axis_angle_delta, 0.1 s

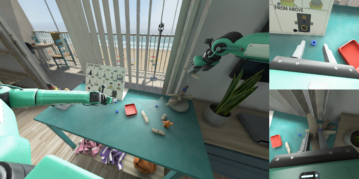R 752 -163 346, 49 21 -84, 39 -92 0, 24. L 637 372 69, 71 -9 -70, -13 -99 0, 52. Base. Head 17 36. Camera 165 27 599, 76 24 -61, 29 -96 -1

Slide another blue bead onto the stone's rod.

right position: 0.5 -0.2 0.0; gripper: 0.0
left position: 0.0 0.0 0.0
base: 0.0 0.0 0.0
